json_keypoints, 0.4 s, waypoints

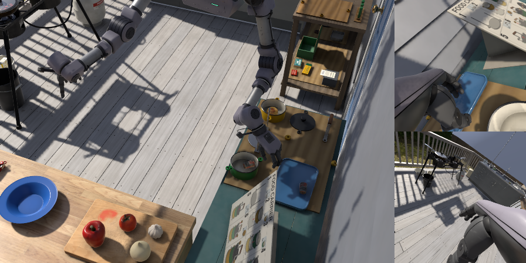R 576 -419 260, 13 -3 -99, -84 -53 -9, 96, tips 15 -12 123, 26 105 124, 5 106 125, -16 106 122, -40 102 103. L 353 504 104, -5 18 -98, -31 -94 -16, 44, tips 15 -17 125, 23 -76 125, 5 -76 126, -11 -40 66, -27 -38 59. Base. Camera 1545 869 1500, -60 -37 -71, -53 85 1
{"right": {"points": [561.2, -415.8, 379.3, 625.3, -388.8, 265.6, 527.4, -450.2, 255.0], "thumb": [15.0, -12.0, 123.1], "index": [25.9, 105.4, 124.4], "middle": [5.0, 106.3, 125.3], "ring": [-16.1, 106.2, 121.7], "little": [-39.7, 102.0, 103.2]}, "left": {"points": [359.4, 482.1, 221.5, 342.8, 474.2, 98.6, 362.9, 534.0, 108.7], "thumb": [14.7, -17.4, 124.6], "index": [23.1, -76.2, 125.3], "middle": [5.0, -76.4, 125.6], "ring": [-11.3, -40.1, 66.0], "little": [-27.1, -37.7, 59.2]}, "base": [0.0, 0.0, 0.000]}

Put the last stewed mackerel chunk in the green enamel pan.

{"right": {"points": [561.3, -415.7, 379.4, 625.3, -388.8, 265.6, 527.5, -450.2, 255.2]}, "left": {"points": [331.0, 575.5, 218.2, 350.8, 574.3, 95.6, 344.4, 636.3, 110.8], "thumb": [14.8, -17.7, 124.6], "index": [22.8, -75.9, 125.2], "middle": [5.0, -76.5, 125.6], "ring": [-11.4, -40.2, 65.7], "little": [-27.3, -37.4, 59.0]}, "base": [0.0, 0.1, 0.000]}
